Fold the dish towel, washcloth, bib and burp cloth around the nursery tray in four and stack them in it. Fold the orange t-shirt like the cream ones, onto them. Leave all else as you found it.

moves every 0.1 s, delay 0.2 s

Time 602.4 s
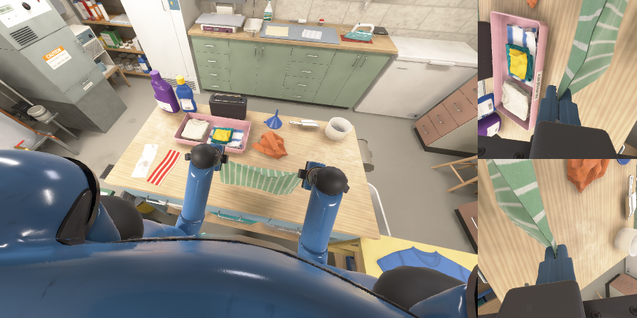C558 R566648320512585551520448583002e556655234 L481649339511585551481552417005e452655257

hold
hold
hold
hold
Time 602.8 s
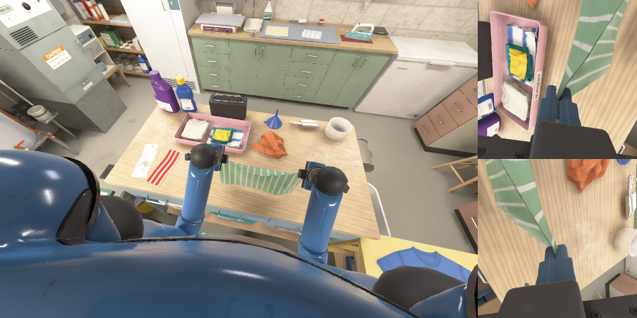C558 R566648320512585551520448583002e556655234 L481649339511585551481552417005e452655257

hold
hold
hold
hold
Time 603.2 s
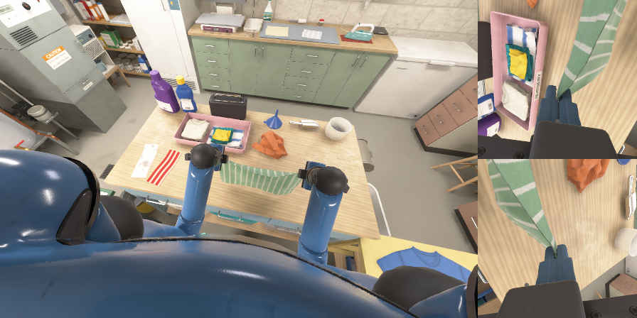C558 R566648320512585551520448583002e556655234 L481649339511585551481552417005e452655257

hold
hold
hold
hold
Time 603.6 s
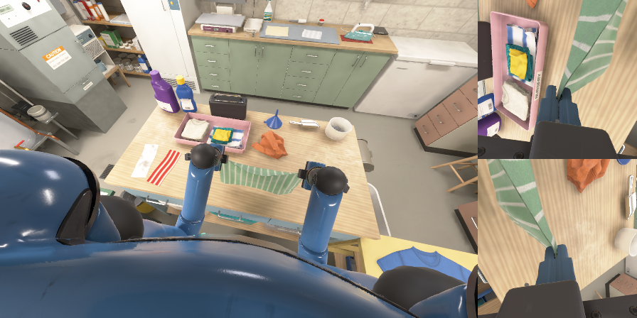C558 R566648320512585551520448583002e556655234 L481649339511585551481552417005e452655257

hold
hold
hold
hold
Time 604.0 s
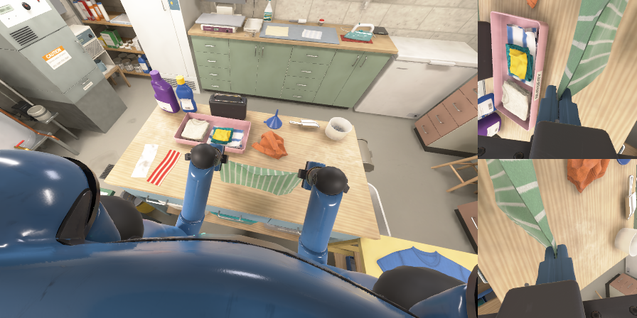C558 R566648320512585551520448583002e556655234 L481649339511585551481552417005e452655257

hold
hold
hold
hold
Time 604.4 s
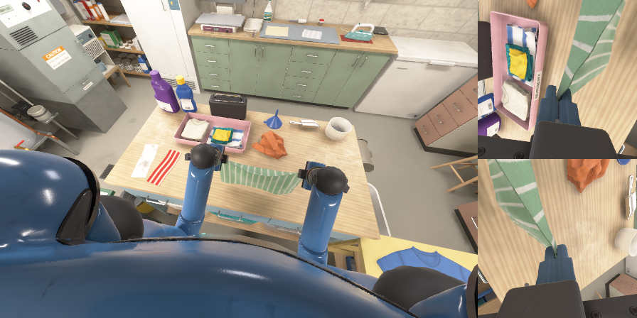C558 R566648320512585551520448583002e556655234 L481649339511585551481552417005e452655257

hold
hold
hold
R502502503 L500502503
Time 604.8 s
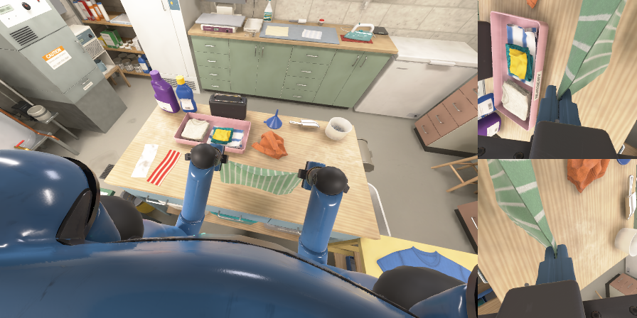C558 R566648320512585551520448583002e556655234 L481649339511585551481552417005e452655257

R503505506499499500500 L500505507499500500500
R503508508498499500500 L500507509
R504508510 L501508510499500501500
R504509511499500500500 L501510511498500501500
